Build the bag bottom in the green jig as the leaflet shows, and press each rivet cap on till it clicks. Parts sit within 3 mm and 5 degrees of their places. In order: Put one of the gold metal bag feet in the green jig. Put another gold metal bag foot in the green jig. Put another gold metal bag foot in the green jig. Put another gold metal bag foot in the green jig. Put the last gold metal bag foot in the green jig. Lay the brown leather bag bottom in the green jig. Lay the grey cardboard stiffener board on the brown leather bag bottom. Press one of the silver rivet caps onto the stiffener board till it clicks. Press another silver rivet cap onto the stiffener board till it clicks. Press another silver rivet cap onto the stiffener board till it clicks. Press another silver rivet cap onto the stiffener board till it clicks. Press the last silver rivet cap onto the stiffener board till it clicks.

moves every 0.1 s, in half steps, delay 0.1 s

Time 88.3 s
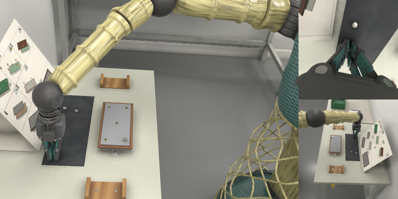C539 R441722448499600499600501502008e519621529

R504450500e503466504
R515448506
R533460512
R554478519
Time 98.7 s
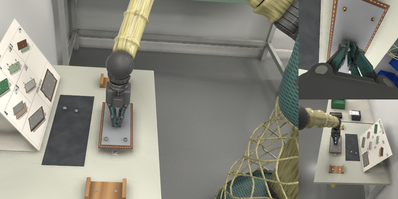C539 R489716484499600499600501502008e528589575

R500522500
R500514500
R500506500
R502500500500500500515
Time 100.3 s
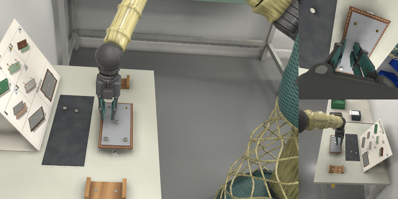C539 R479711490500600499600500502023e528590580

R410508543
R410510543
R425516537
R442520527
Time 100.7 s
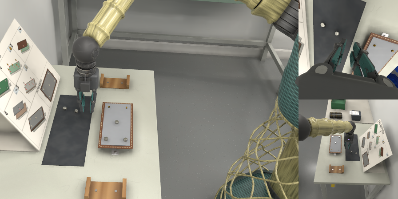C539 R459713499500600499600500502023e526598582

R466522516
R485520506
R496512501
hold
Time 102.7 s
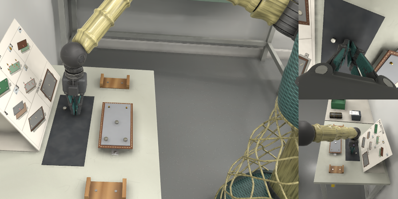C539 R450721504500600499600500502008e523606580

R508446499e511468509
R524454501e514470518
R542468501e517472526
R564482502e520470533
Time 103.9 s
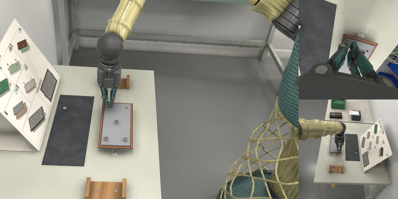C539 R480712505500600499600500502008e532590594

R500514500
R500510498
R500508498
hold
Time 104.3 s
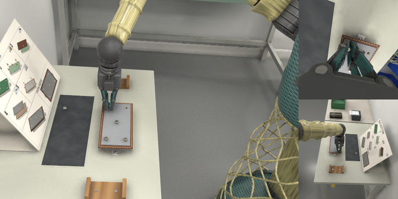C539 R480715505500600499600500502008e531592593

hold
R500510500
R500514500
R500520500
R500524500
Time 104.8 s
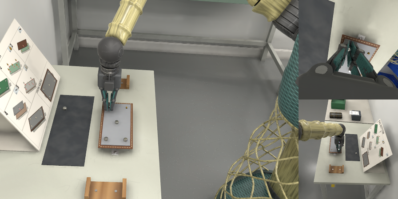C539 R480715505500600499600500502008e531592593

R502528500
R502530500
R502530500
hold
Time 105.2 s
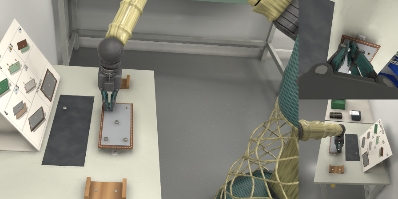C539 R480716505499600499600501502008e531593593

hold
hold
R500518500
R502510500
R502502500
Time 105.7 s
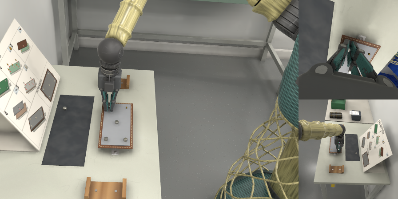C539 R480716505500600499600500502008e531593592

R502498498500500500515
R500496498
hold
hold
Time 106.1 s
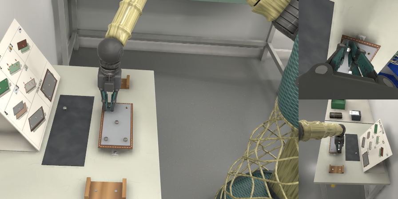C539 R480716505500600499600500502021e531592593

R502498500
R500488500
R498476500
R486474498
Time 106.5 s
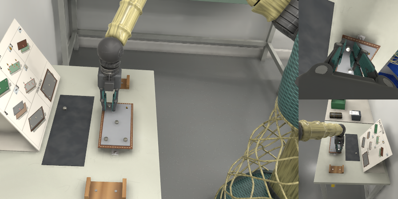C539 R480715505500600499600500502023e531592593

R470482500
R447494502
R429502501
R411504501
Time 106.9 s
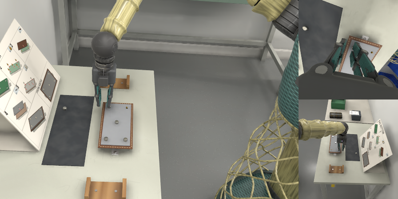C539 R474711506500600499600500502023e531592592

R403506500
R401508502
R403510502
R419516502
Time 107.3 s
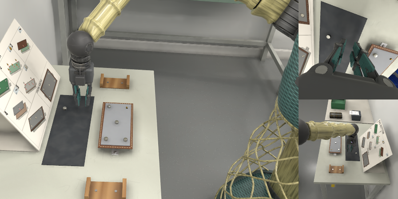C539 R453712506501600499600499502023e526600585

R437520502
R462522499
R482520500
R496512500
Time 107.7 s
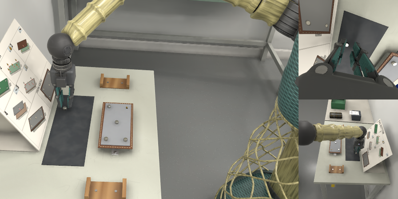C539 R439716506501600499600499502023e522608577

hold
hold
hold
R502508500
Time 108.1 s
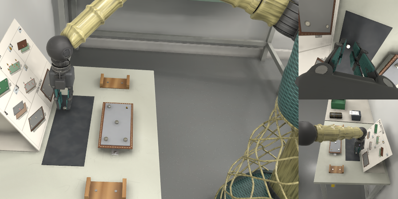C539 R438718506500600499600500502023e522609577

R502518500
R500522500
R500520500
R502512500
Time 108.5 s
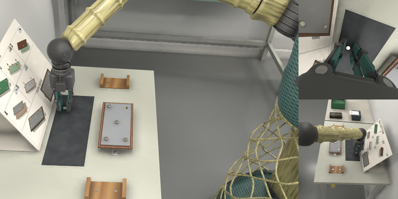C539 R438721506500600499600500502023e521610576

hold
hold
R500498500500500500477
hold
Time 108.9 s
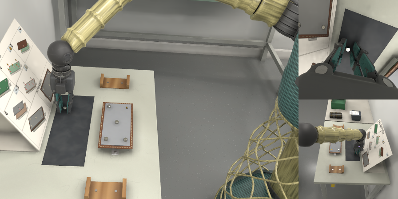C539 R439723507500600499600500502023e521611576

hold
R502498498
R502496498
R500484498e502488498
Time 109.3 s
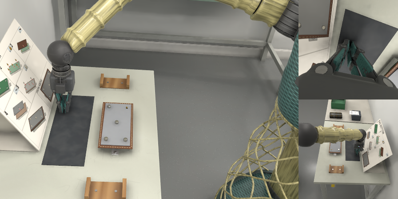C539 R438723507500600499600500502008e521611576

R500472500e506480503
R504454499e509472509
R512446500500500500500
R529454498
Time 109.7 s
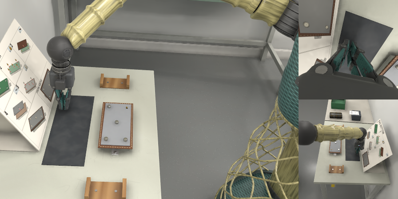C539 R439717507500600499600500502008e522607577

R551472498
R575486499
R593494497
R605498499
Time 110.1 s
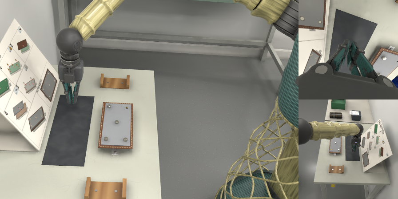C539 R449710506499600499600501502008e526600584

R609498497
R611498500e526466535
R609498497e525466529
R603498497
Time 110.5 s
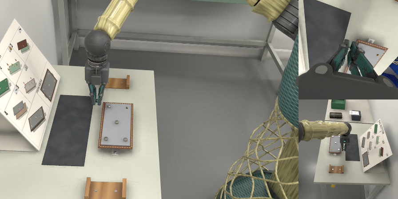C539 R472710506499600499600501502008e531592593

R597498498
R579500500
R561506499
R534516498
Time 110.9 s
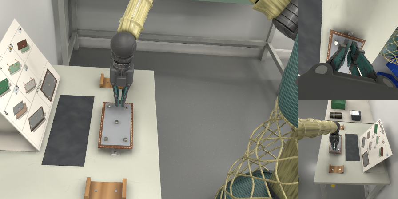C539 R492710506499600499600501502008e535587598

R514522498
R504520499
R502514500
R500510500
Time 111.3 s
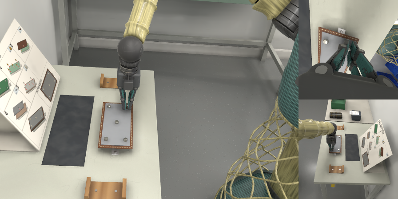C539 R497714506500600499600500502008e535587597

R500508498
R500506498
hold
hold
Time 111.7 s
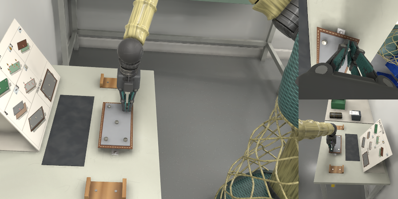C539 R497715506500600499600500502008e534588597

R500508500
R500514500
R500518500
R500522500
R500526498
R500530500
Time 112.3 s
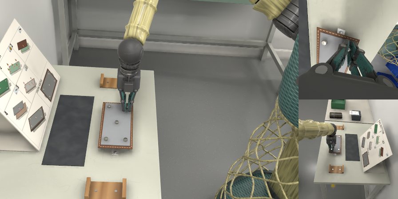C539 R497716506499600499600501502008e534588597

hold
hold
R500518500
R500510500
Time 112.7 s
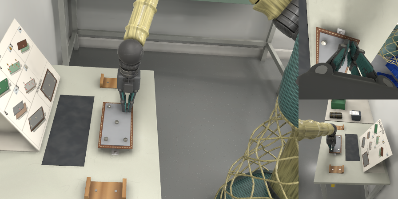C539 R497716506499600499600501502008e534588596

R500504500
R500498500498500500515
hold
R502498498
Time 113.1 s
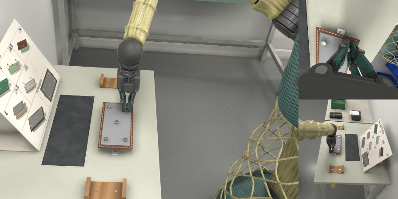C539 R497716506500600499600500502010e534589597

hold
R500498498
R500490500
R502478502500500500540
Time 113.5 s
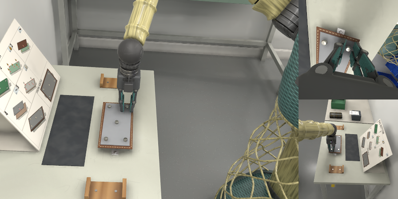C539 R497716506500600498600500502023e534588597

R509466507500500500540
R520462517500500500540
R534460532500500500540
R546460548500500500540
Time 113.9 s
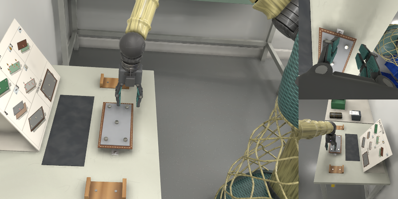C539 R499710508500600498600500502066e538586602

R552458553500500500535
R552458553
R547464544502500498500
R538472537
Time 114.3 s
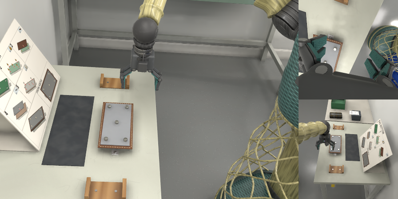C539 R509701519499600498600501502112e547584618

R525480525
R516488516
R509494507
hold
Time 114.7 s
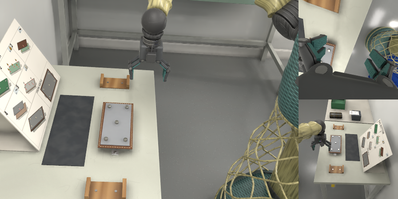C539 R515696525500600498600501502112e554584626

hold
hold
hold
hold
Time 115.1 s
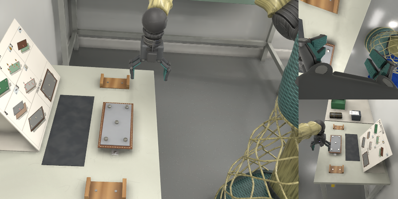C539 R516696525500600499600500502112e554584627

hold
hold
hold
hold
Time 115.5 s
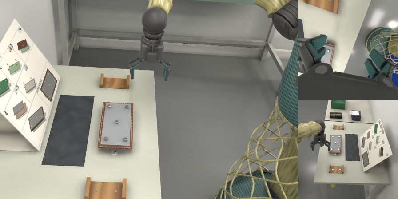C539 R516696525500600499600500502112e554584627

hold
hold
hold
hold
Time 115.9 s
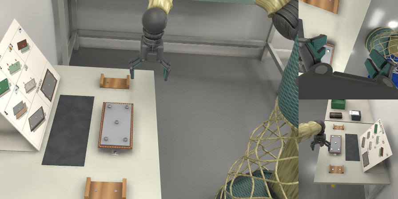C539 R516696525500600499600500502112e554584627

done
